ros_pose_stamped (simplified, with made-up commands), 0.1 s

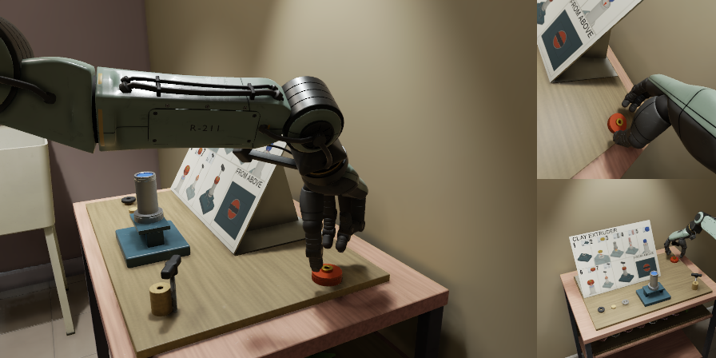R 723 197 67, 0 0 -100, 60 80 0, 56, tips 19 18 149, 31 94 150, 8 94 150, -13 49 80. Camera 544 -419 376, 14 95 -29, 99 -15 -1
pose: {position: {x: 0.7227, y: 0.1970, z: 0.0666}, orientation: {x: -0.317, y: -0.948, z: 0.001, w: 0.000}}
gripper: {position: 0.0565}
thumb: {thumb_x: 0.0191, thumb_y: 0.0185, thumb_z: 0.1490}
index: {index_x: 0.0306, index_y: 0.0939, index_z: 0.1500}
middle: {middle_x: 0.0078, middle_y: 0.0942, middle_z: 0.1498}
ring: {ring_x: -0.0134, ring_y: 0.0486, ring_z: 0.0797}

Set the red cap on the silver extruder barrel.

pose: {position: {x: 0.7228, y: 0.1971, z: 0.0614}, orientation: {x: -0.317, y: -0.948, z: 0.001, w: 0.000}}
gripper: {position: 0.0568}
thumb: {thumb_x: 0.0192, thumb_y: 0.0182, thumb_z: 0.1490}
index: {index_x: 0.0306, index_y: 0.0940, index_z: 0.1500}
ring: {ring_x: -0.0131, ring_y: 0.0489, ring_z: 0.0789}
